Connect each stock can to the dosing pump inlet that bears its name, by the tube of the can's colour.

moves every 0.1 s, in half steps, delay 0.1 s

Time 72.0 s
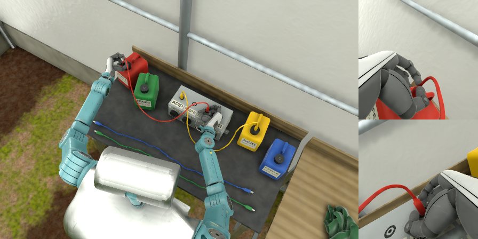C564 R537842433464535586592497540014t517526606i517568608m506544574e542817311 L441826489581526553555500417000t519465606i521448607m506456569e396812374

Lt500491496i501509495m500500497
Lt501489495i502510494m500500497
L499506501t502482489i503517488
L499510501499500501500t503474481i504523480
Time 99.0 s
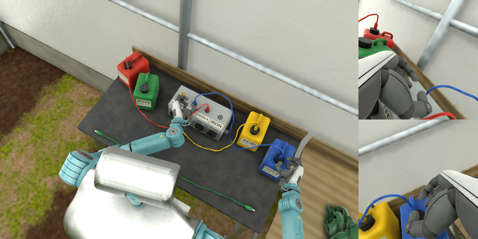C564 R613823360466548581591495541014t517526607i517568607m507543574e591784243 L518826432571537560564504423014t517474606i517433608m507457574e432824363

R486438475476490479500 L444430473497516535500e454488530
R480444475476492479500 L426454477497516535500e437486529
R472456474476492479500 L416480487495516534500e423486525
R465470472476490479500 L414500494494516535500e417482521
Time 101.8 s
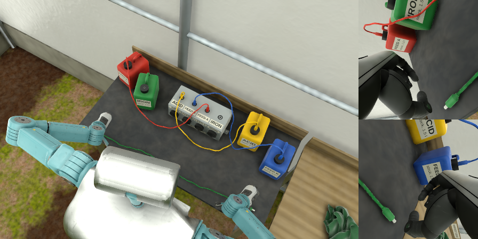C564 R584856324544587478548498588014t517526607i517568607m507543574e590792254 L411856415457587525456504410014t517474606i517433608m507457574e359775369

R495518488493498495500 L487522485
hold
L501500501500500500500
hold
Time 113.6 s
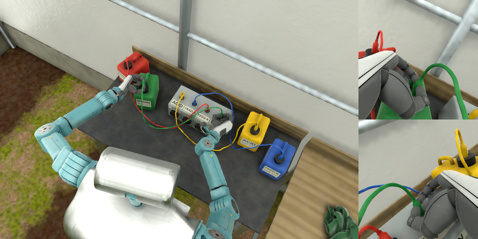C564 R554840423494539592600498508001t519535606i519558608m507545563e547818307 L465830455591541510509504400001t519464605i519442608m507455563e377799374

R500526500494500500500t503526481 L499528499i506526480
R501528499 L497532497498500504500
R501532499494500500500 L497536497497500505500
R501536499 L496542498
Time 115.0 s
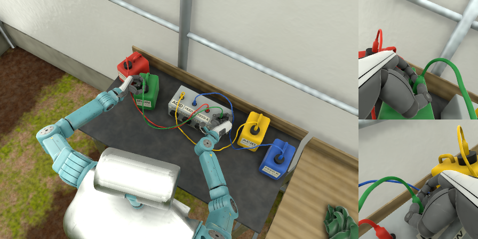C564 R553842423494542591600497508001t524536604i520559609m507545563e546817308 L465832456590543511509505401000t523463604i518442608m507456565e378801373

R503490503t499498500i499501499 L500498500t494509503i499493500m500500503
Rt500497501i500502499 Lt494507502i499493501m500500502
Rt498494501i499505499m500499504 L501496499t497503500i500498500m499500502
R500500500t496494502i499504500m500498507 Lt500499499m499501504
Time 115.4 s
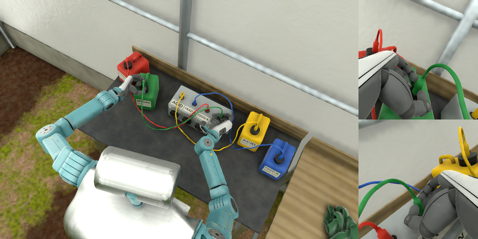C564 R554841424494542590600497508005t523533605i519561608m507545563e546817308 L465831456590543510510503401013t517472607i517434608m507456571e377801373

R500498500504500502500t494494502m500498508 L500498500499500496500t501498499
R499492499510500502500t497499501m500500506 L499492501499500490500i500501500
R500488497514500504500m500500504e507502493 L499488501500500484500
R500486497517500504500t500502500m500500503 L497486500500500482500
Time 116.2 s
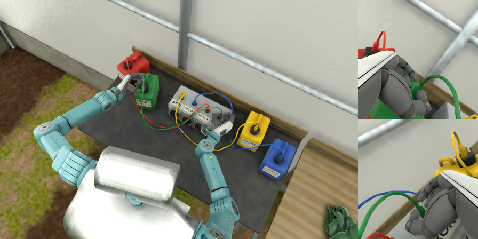C564 R554836423493527596600500508010t518529606i518565608m507543574e547818306 L465826456596527510510500400010t517471606i518435608m506457574e376798374

hold
R500500500i500499500 Lt500501500
Rt500504500i500495500 L499500499t500496500i500505500
R500502500
Rt500504500i501495500
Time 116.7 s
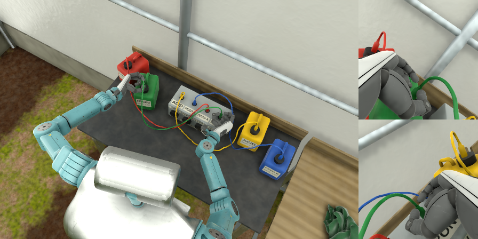C564 R554836423493526596600500508007t518531607i518562608m507543574e547819306 L465826456596526509510500400008t517470606i518437608m506457574e376797374

Rt500503500i501495500 L500502497t501497500i501505500
Ri501495500 Li501505500
Rt500502500i500495500 Lt500498500i500505500
Rt500502500i500495500 Lt500498500i501505500
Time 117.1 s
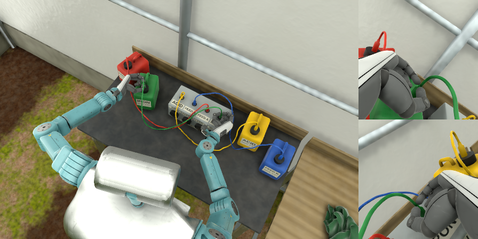C564 R554836423493526596600500508000t518534607i519556608m507543574e547819306 L465826455596526509510500400002t518466606i519442608m506457574e375798374

Rt500503500i500495500 Lt500497500i501505500
Rt500503498i501496498m499500499 Lt500499500i501505499
Rt501508495i502492494m500500497 Lt500499499i500503498m500500499
Rt502512493i503488492 Lt501493496i501507495m501500497
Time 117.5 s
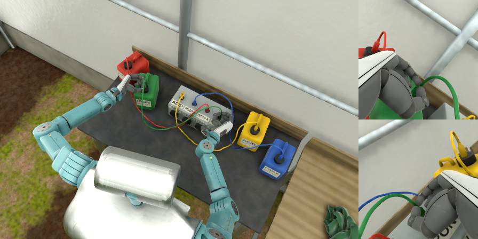C564 R554836423493526596600500508000t518535607i519553608m506543573e547819306 L465826455596526509510500400000t518465607i519446609m506457574e375798374

Rt501512494m500500497 Lt501489494i502510493
Rm500500497 Lm500500497
Rm500500497 Li502510494m500500497
Rm500500497 Lt501489494i502511493m500500497
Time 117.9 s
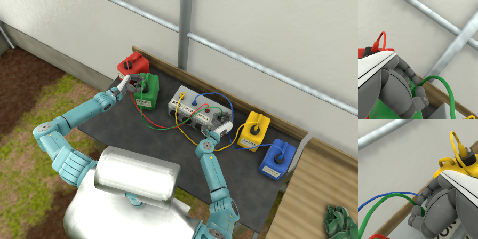C564 R554836423493526596600500508000t518536606i519553608m507543570e547819306 L465826455596526509510500400000t518464606i519447608m506457571e375798374

Rm500500497 Lm500500497
Lm500500497
Rm500500497 Lm500500497
L499500501
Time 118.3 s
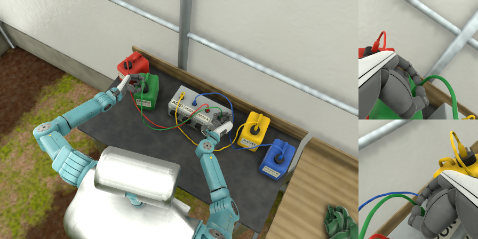C564 R554836423493526596600500508000t518536606i519553608m507543566e547819306 L465826455596526509510500400000t518464606i520447608m506457567e375798374

L499502501t501482489i502517488m500499497
Rm500501498 L499508501500500503500t503474481i504523480
L499514501498500504500t504473480i505524479
L497520500498500504500t504473480m500499499
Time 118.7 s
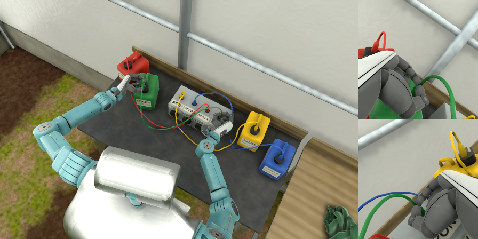C564 R554836423493526596600500508000t518536606i519553608m507544564e547819306 L465826455596526509510500400000t518463605i520448607m506456564e375797374

L497524500497500505500i506524479m500499499
L496530498498500507500
L496534498498500507500
L495538497495500507500
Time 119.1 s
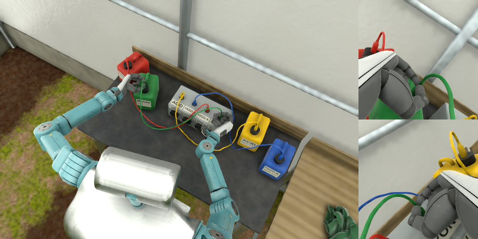C564 R554836423493526596600500508000t518536606i519553608m507544563e547819306 L465826456596528510510501400000t519462605i519448607m506455563e376797375

L493542495495500507500
L493548495
L492542497
hold
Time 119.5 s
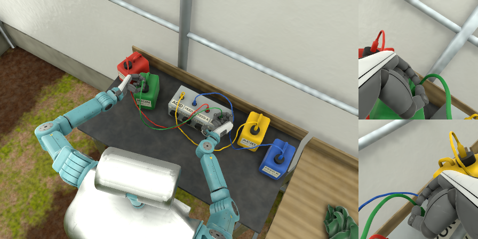C564 R554836423493526596600500508000t518536606i519553608m507544563e547819306 L466827456595529510510502400000t519462605i519447607m506455563e377798375

L489542491
hold
hold
hold
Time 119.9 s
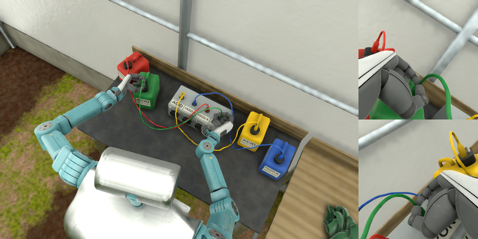C564 R554836423493526596600500508000t518536606i519553608m507544563e547819306 L465828457595529510510502400000t519462604i519447607m506455563e377797375

hold
R499506501497500500500 L499530493t503474482
R499512499t502519488i504483487m500501501 L503518497t502479486i505521483m500501501
R499518499494500500500t504527480i506476479 L503508497t500492496i501506494m500501505
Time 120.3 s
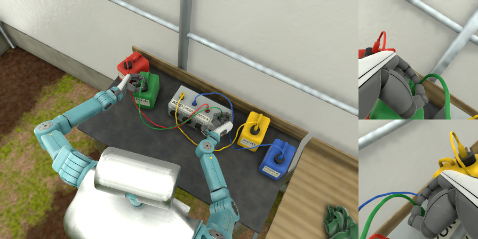C564 R554836423493526596600500508000t518536606i519553608m507544563e547819306 L465828457595530510510501401000t519461604i519447607m506455563e376797375

R500522497t504528479i506475478m500501500 L504500496t499507502i499490499m500502508
R500528494493500501500t504527480 L504500496t499512502i498486500m500501506
R500532494493500501500 Lt499514502i498486500
R502536493493500501500 Lt499510502i499491501m500500502
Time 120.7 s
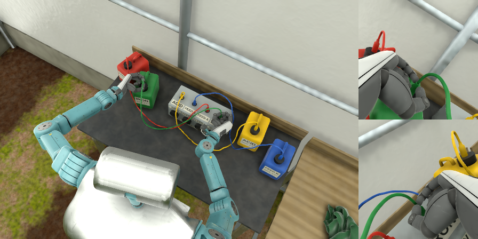C564 R553837423492528596600500508000t518538605i519552607m507545563e547819306 L465827456595531509510500400007t518468606i518436607m507457570e376797375

R500542492 Lt500503501i500498501m500500504
hold
Lt500499500i500502500
hold
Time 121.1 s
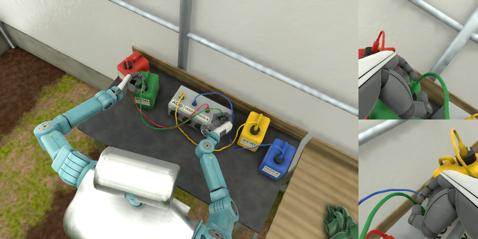C564 R553838423492529595600500508000t518538605i519553608m507545563e546819306 L465827456595531509510500400015t517474607i517432608m506457574e376797375

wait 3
L502502506
hold
hold
L501502501
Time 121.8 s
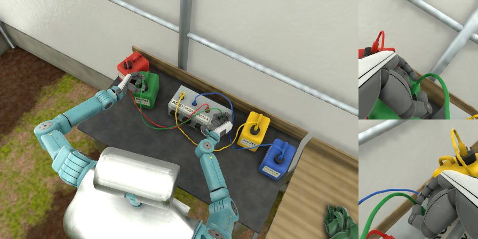C564 R553838423492529595600500508000t518538605i519553608m507545563e547819306 L465827457595531509510500400014t517474607i517432608m506457574e377797376

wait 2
R502524496t503524483i505477481
R501516499t501512494i502491492m500499504
R503506500t499496500i499508499m500498507
R503500500t499489502i498515500m500499506
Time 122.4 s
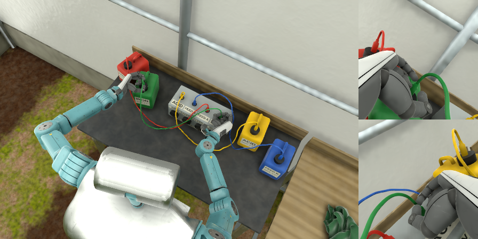C564 R553837423492530595600500508000t518538605i519553607m507545565e547819306 L465828457595531509510500400014t517474607i517432608m506457574e377797375

R501498499t499487503i498516501
Rt499488503i498511501m500500502
Rt500496499i500503500m500500505
Rt500500499i500499500
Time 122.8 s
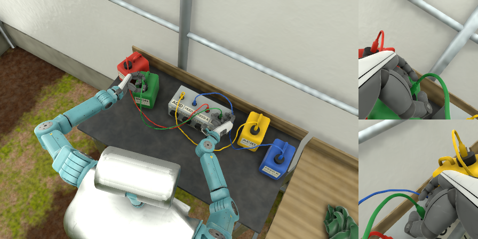C564 R554837423492531595600500508017t517525608i517569608m507544570e547819306 L466827457595531509510500400014t517474607i517432608m506457574e377797375

hold
R500498494 L496500498
R501496483 L487498498
R502492472e516508475 L475492493
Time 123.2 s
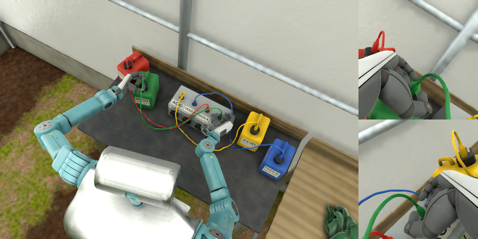C564 R554837422492531595600500508015t517526607i517568608m507544574e547819306 L465827457595531509510500400014t517474607i517432608m506457574e376797375

R497484463e520510469 L465484485
R490470455497500500500e519510464 L463468477500500503500
R480456451492500500500e518510466 L464452465498500507500
R475440445487500498500e519506473 L463438455498502513500
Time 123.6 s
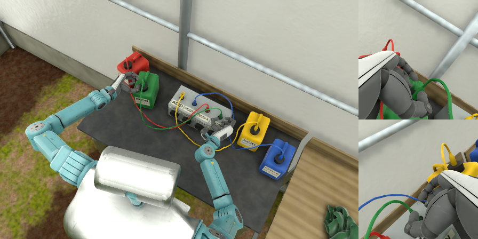C564 R552832414492532594600500508015t517526607i517568608m507544574e550821299 L458822453594533509510500401014t517474607i517432608m506457574e370793372

R474430438482500498500e517502480 L459430448498502518500
R477430438480500499500e515498487 L458428449498500518500
R484434440483500499500e516496494 L457432455498500518500
R492444449486500499500 L462444464499502514500e465450467
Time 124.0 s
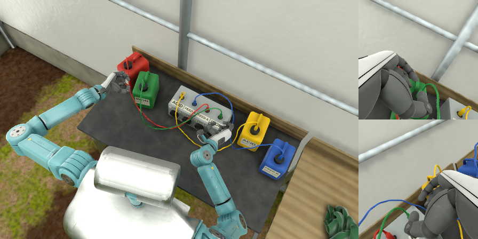C564 R547818401493544590600500508015t517526607i517568608m507544574e554821294 L448809443589544509510499401014t517474607i517432608m506457574e359783364

R495456459489500499500 L470456473499502511500
R499472472493500498500 L475472484
L489488494500500503500
L497498500
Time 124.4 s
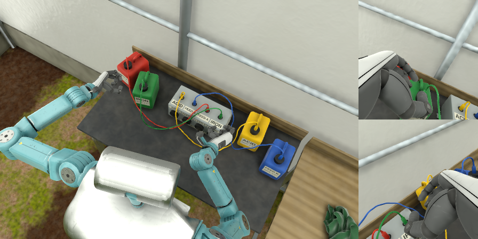C564 R546811393493550587600500508015t517526607i517568608m507544574e556821294 L442801438586550508510499400014t517474607i517432608m506457574e353776358

hold
hold
hold
hold
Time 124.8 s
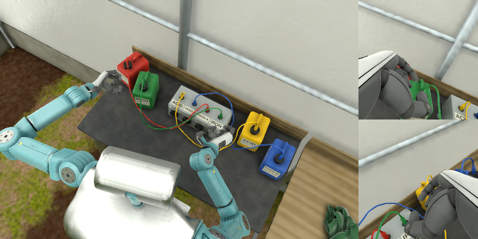C564 R546811393493550587600500508015t517526607i517568608m507544574e556821293 L442801438586551508509499400014t517474607i517432608m506457574e353776357

R500500500 L500500500
hold
hold
hold
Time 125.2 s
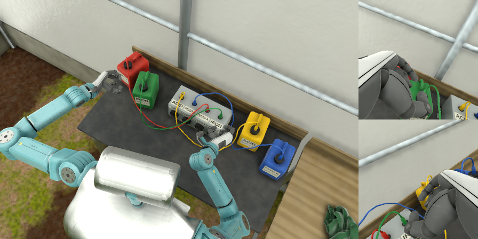C564 R546811393493550587600500508015t517526607i517568608m507544574e556821293 L442801438586550508509499400014t517474607i517432608m506457574e353777357

L500500500
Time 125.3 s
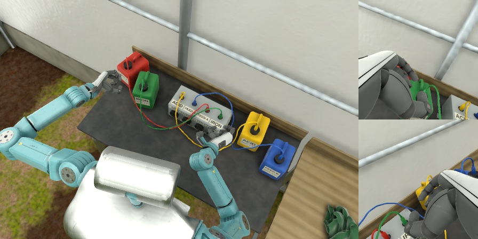C564 R546811393493550587600500508015t517526607i517568608m507544574e556821293 L442801438586550508509499400014t517474607i517432608m506457574e353777357

done
